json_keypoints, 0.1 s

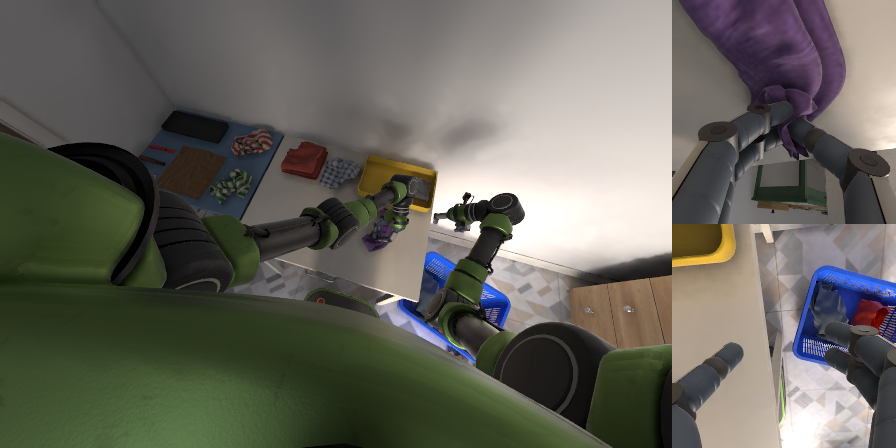R 545 -286 872, 14 0 -99, 2 -100 0, 65, tips 0 -42 145, 12 40 147, -12 40 146. L 438 -49 814, -38 35 -86, -63 -77 -3, 0, tips 0 10 145, 12 -2 147, -12 -5 147. Base. Camera 90 16 1670, 37 12 -92, 31 -95 0
{"right": {"points": [528.3, -286.4, 991.0, 543.7, -243.7, 872.1, 545.5, -328.4, 872.1], "thumb": [0.0, -41.7, 145.4], "index": [11.5, 39.9, 146.7], "middle": [-11.5, 40.2, 146.4]}, "left": {"points": [483.4, -90.7, 917.0, 431.2, -56.4, 814.0, 443.9, -41.0, 814.6], "thumb": [0.0, 10.3, 144.7], "index": [11.5, -1.7, 147.1], "middle": [-11.5, -4.8, 147.0]}, "base": [0.0, 0.0, 0.000]}

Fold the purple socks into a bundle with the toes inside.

{"right": {"points": [528.4, -286.4, 990.9, 543.8, -243.5, 872.1, 545.5, -328.5, 872.0], "thumb": [0.0, -41.3, 145.3], "index": [11.5, 39.8, 146.6], "middle": [-11.5, 40.0, 146.3]}, "left": {"points": [485.3, -91.4, 917.1, 433.5, -57.2, 813.9, 446.0, -41.7, 814.7], "thumb": [0.0, -3.8, 138.6], "index": [11.5, 11.2, 140.2], "middle": [-11.5, 8.1, 140.7]}, "base": [0.0, 0.1, 0.000]}
